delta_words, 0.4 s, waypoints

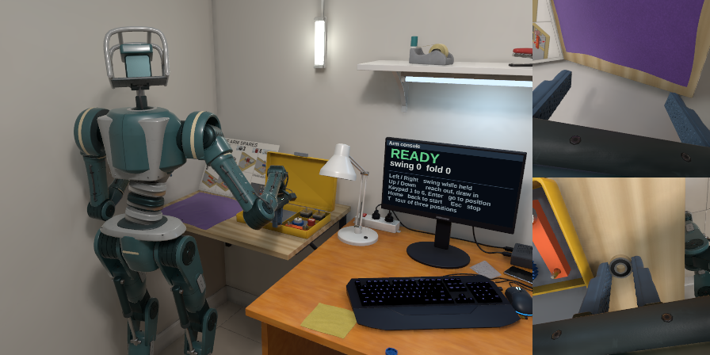R 31 742 1706, 0 100 0, -54 0 -84, 25. L -501 667 2015, 27 82 50, -64 54 -55, 110. Base. Camera 813, -1 31 95, 100 2 0

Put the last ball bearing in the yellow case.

R right 38 down 4 away 67 tipaway 0 close 11 L right 0 B500500500
